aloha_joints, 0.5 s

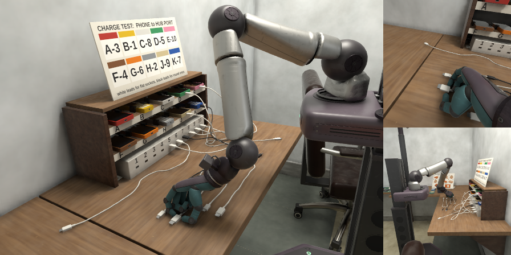R joints -25 71 39 106 44 -60 0, 401 418 -3, 11 49 -87, 97 -23 0, 10, tips 18 29 106, 17 66 107, 7 44 74, -10 40 66, -22 39 59. Torso joints 742. Base. Camera 111 922 479, 40 -84 -37, -91 -41 -5
[-0.444, 1.245, 0.675, 1.850, 0.769, -1.048, 0.004, 0.11, 0.018, 0.029, 0.106, 0.017, 0.066, 0.107, 0.007, 0.044, 0.074, -0.010, 0.040, 0.066, -0.022, 0.039, 0.059, 0.742, 0.000, 0.000, 0.000]

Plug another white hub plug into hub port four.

[-0.445, 1.249, 0.673, 1.847, 0.768, -1.049, 0.005, 0.03, 0.018, 0.033, 0.106, 0.018, 0.059, 0.107, 0.006, 0.044, 0.074, -0.010, 0.040, 0.065, -0.021, 0.039, 0.058, 0.742, 0.000, 0.000, 0.000]
